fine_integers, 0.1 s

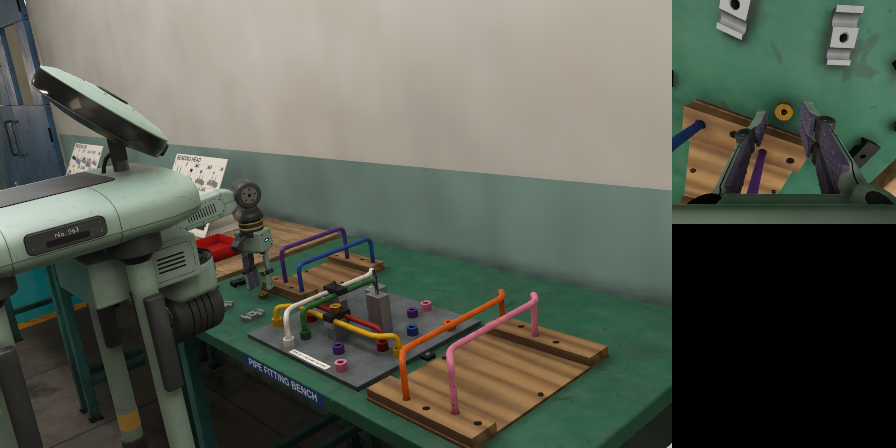R 571 299 41, 0 0 -100, -38 93 0, 41. Base. Camera -290 -1213 652, 58 77 -27, 77 -62 -13
57077,29947,4137,-5998,30815,6,4138,0,0,0

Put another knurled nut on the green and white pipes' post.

57078,29947,2837,-6004,30818,-1,4137,2,-1,0
